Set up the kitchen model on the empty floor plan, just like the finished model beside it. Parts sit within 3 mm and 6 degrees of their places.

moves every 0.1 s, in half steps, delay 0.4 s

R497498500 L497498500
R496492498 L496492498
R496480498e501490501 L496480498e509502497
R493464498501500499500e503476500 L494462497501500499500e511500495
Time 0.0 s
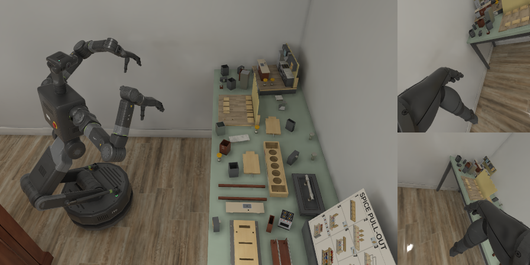C545 R427769557500600500572500570096t515488623i521606624m504606625r487607622l472604602e387777493 L382768676500600500428500430096t515512623i521394624m504394625r487393622l472396602e299744697

R493452498e503464500 L494450497e514494489
R494458497e500466497 L493458498e509488489
R497466500e499468496 L496468501e506486492
R499472501e495472494 L499474501e503486494
R499472501e495472494 L499472501e503484492
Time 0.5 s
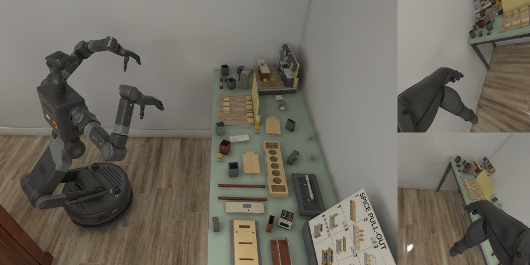C545 R427766557500600500572500570096t515488623i521606624m504606625r487607622l472604602e387775494 L382764675500600500428500430096t515512623i521394624m504394625r487393622l472396602e300744697

R497470500e495470494 L497472500e503482492
R497472500e493472493 L497474500e502482493
R496472501e495470494 L497472500e502480493
R497472500e495470494 L497470500e503480492
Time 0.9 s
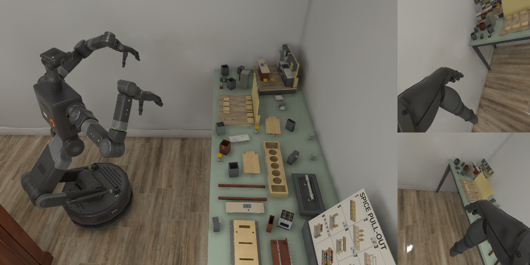C545 R427759557500600501572500570096t515488623i521606624m504606625r487607622l472604602e387768493 L381757675500600501428501430096t515512623i521394624m504394625r487393622l472396602e301742695

R497468500e496468496 L497468500e503480492
R499470501e495470494 L497472500e502482493
R497470503e495470494 L497472500e502482493
R497470503e495468494 L499472501e502480493
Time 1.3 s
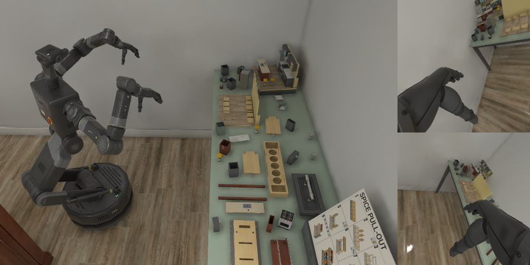C545 R427754557500600501572500570096t515488623i521606624m504606625r487607622l472604602e386762493 L381753675500600501428500430096t515512623i521394624m504394625r487393622l472396602e301738693

R496466501e496466496 L499468501e503478492
R497468500e495466494 L499470501e503480492
R499468501e495466494 L499468501e503478492
R499468501e495464494 L497470503e504480493
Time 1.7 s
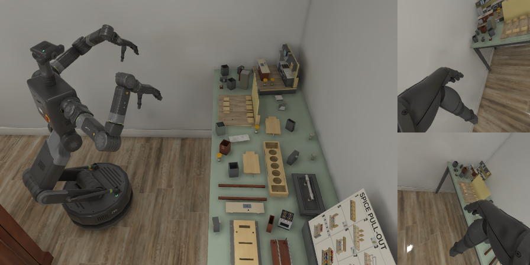C545 R427748557500600500572500570096t515488623i521606624m504606625r487607622l472604602e386755492 L381746675500600500428500430096t515512623i521394624m504394625r487393622l472396602e301734692

R499464501e497462497 L497466503e505480490
R499466501e497464497 L499468501e506482489
R499468501e497466497 L499468501e509484489
R499470501e497466497 L499472501e510488488
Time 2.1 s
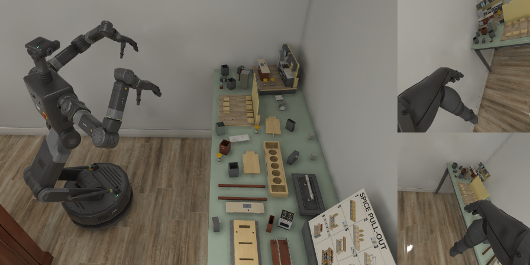C545 R427742557500600500572500570096t515488623i521606624m504606625r487607622l472604602e385748491 L382740675500600500428500431096t515512623i521394624m504394625r487393622l472396602e301730690

R499476501e495468494 L499478501e510494490
Re495482494 Le510504490
hold
hold
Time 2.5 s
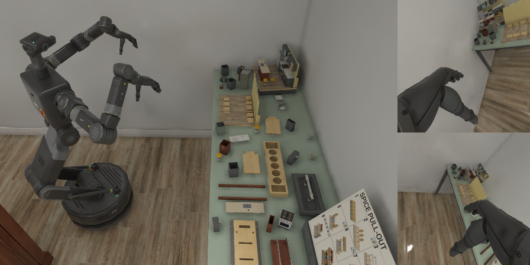C545 R427736557500600500572500570096t515488623i521606624m504606625r487607622l472604602e384741491 L382735676500600500428500430096t515512623i521394624m504394625r487393622l472396602e302726688

R499496501500500500500e503498500 Le502500496
Re503498500
hold
hold
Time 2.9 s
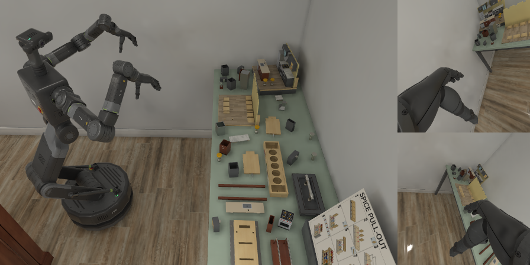C545 R427733557500600500572500570096t515488623i521606624m504606625r487607622l472604602e383737490 L382732676500600500428500430096t515512623i521394624m504394625r487393622l472396602e304727687

hold
B502499498
B506497494
B511494489
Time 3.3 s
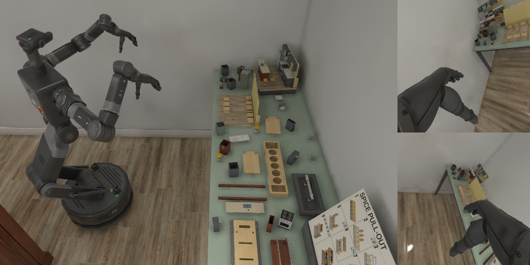C545 R427733557500600500572500570096t515488623i521606624m504606625r487607622l472604602e383737490 L382732676500600501428500430096t515512623i521394624m504394625r487393622l472396602e304727687

L503500503499500501500 B517491484
R503500503 B523488478
B528485473
B533482468
B538480463
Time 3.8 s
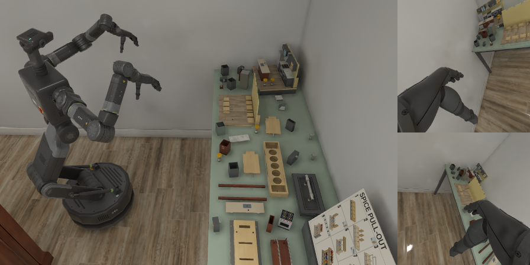C545 R428733556500600500573500568096t515488623i521606624m504606625r487607622l472604602e384737489 L385731674500600501427501432096t515512623i521394624m504394625r487393622l472396602e308727687

B542477458
B546475455
B550472451
B553470447
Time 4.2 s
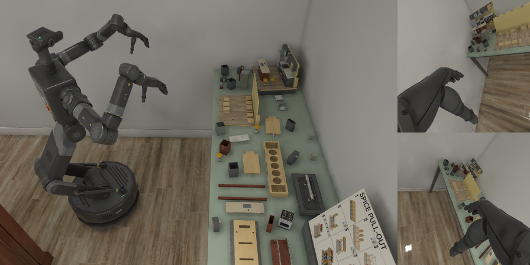C545 R437733549500600500577500564096t515488623i521606624m504606625r487607622l472604602e389737485 L401732671500600500423500436096t515512623i521394624m504394625r487393622l472396602e328727688

B556468444
B560466441
B562465439
B562465437
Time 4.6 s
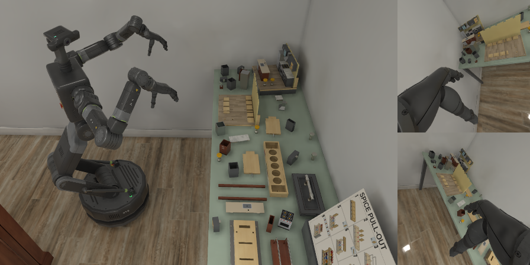C545 R453733534500600500585500552096t515488623i521606624m504606625r487607622l472604602e396737477 L435732659500600500415500448096t515512623i521394624m504394625r487393622l472396602e362727687

B564463436
B565462435
B566462434
B566462433
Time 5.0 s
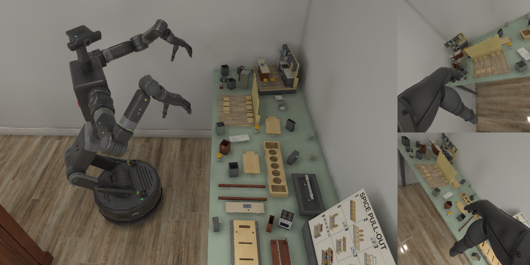C545 R470733512500600500593500537096t515488623i521606624m504606625r487607622l472604602e404737466 L473732639500600500407500463096t515512623i521394624m504394625r487393622l472396602e405726678

B565462435
B566462435
B564464436
B563464437
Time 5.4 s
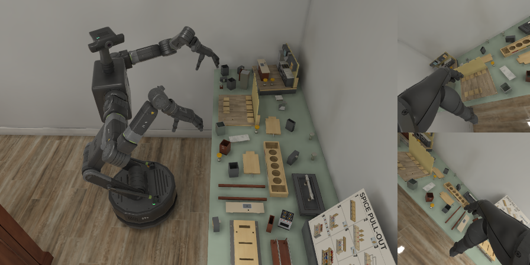C545 R483733484500600500598500518096t515488623i521606624m504606625r487607622l472604602e410737452 L511732608500600500402500482096t515512623i521394624m504394625r487393622l472396602e452726660

B561465439
B559467442
B556469444
B552471448
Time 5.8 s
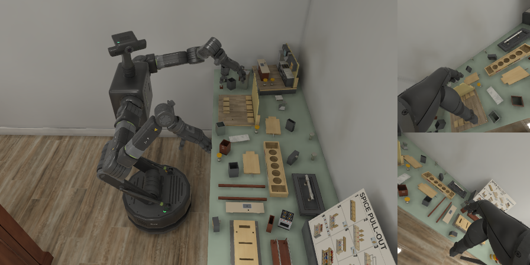C545 R492733455500600500600500500096t515488623i521606624m504606625r487607622l472604602e413737437 L542732571500600500400500500096t515512623i521394624m504394625r487393622l472396602e494726634

B547473453
B544475456
B541478460
B536481465
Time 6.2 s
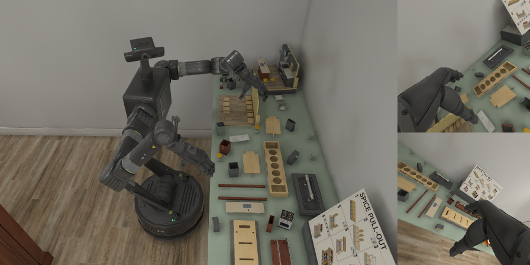C545 R494733427500600500598500482096t515488623i521606624m504606625r487607622l472604602e413737423 L564732533500600500402500518096t515512623i521394624m504394625r487393622l472396602e527727603

B532483470
B526486474
B521489479
B515492485
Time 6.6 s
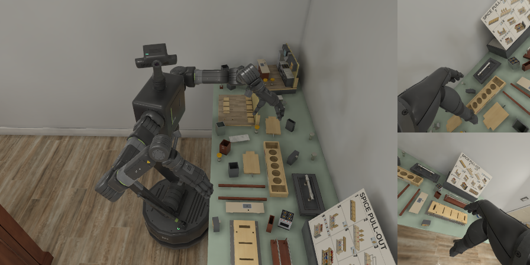C545 R493733406500600500595500470096t515488623i521606624m504606625r487607622l472604602e412737413 L575732502500600500405500530096t515512623i521394624m504394625r487393622l472396602e548727577

B510495491
B504498496
hold
hold
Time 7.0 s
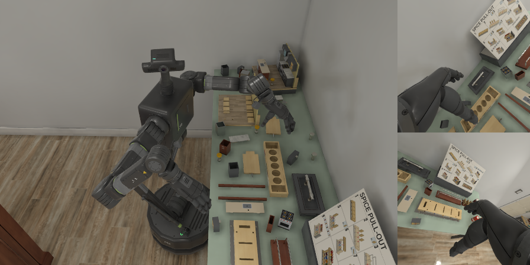C545 R491733394500600500593500462096t515488623i521606624m504606625r487607622l472604602e411737407 L581732483500600501407499538096t515512623i521394624m504394625r487393622l472396602e559727559

hold
hold
hold
hold
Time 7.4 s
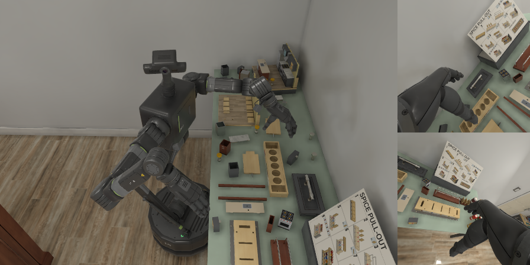C545 R490733391500600500592500461096t515488623i521606624m504606625r487607622l472604602e411737405 L582732479500600500408500539096t515512623i521394624m504394625r487393622l472396602e562727556

hold
hold
hold
Li498500500m500512501r500507501l500501501
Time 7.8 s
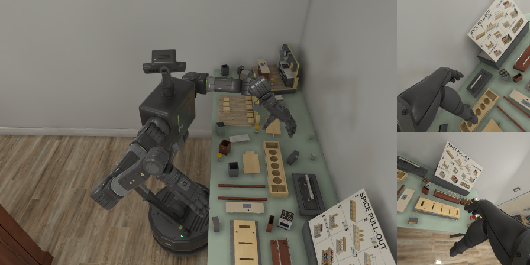C545 R490733391500600500592500461096t515488623i521606624m504606625r487607622l472604602e411737406 L581732479500600500408500539096t515512623i521394624m504394625r487393622l472396602e561727555

Li496500500m500543488r500533498l502518507
Li495500500m501558464r502561474l505549500
Lm502542455r502553453l507562474
Li498500500m502518467r504528453l505541454
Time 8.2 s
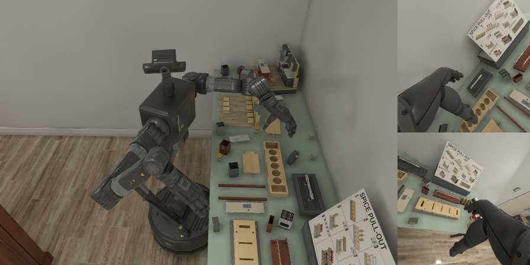C545 R490733392500600500592500461096t515488623i521606624m504606625r487607622l472604602e411737406 L581732479500600500408500539096t515512623i521394624m504394625r487393622l472396602e561727555

Lm501504486r502506474l503513460
Lm500502493r500501492l500500481
Lr500500495l501500494
L504502513500498500500t500495501i500505501m500500497e503496506
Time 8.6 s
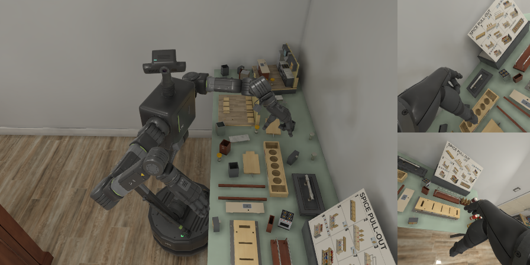C545 R490733391500600500592500461096t515488623i521606624m504606625r487607622l472604602e411737406 L581732479500600500408500539076t515512623i517395624m505448601r487446607l474434607e561727555

L515512536501490499500t500490502i500510502r500500497e512490533
L532524566506482497500t500488501i500512501e517480567
L547534596509474497500t500487500i500513500e519470595
L555546613510470499500t500490500i500511500e513460606
